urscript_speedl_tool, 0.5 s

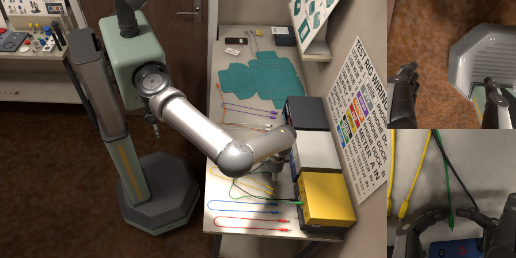R 306 1071 598, 5 99 11, -5 -11 99, 13, tips 0 -16 128, 23 103 129, 0 15 131, -23 102 130. L -288 1421 1127, 0 100 0, 36 0 -93, 126, tips 0 76 145, 23 -74 147, 0 -74 147, -23 -74 147. Base. Camera 1891, -2 79 62, 100 2 0

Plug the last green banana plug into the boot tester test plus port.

speedl(in_tool([-0.002, 0.000, 0.000, -0.01, 0.00, 0.00]), a=5) # right
rq_move(255) # right
set_thumb([0.000, 0.009, 0.000]) # right
set_index([0.000, 0.000, 0.000]) # right
set_middle([0.000, -0.016, 0.000]) # right
set_ring([0.000, 0.000, 0.000]) # right
speedl(in_tool([0.000, 0.000, 0.000, 0.00, 0.00, 0.00]), a=5) # left
rq_move(0) # left
set_thumb([0.000, 0.000, 0.000]) # left
set_index([0.000, 0.000, 0.000]) # left
set_middle([0.000, 0.000, 0.000]) # left
set_ring([0.000, 0.000, 0.000]) # left
set_base([0.000, 0.000, 0.000])
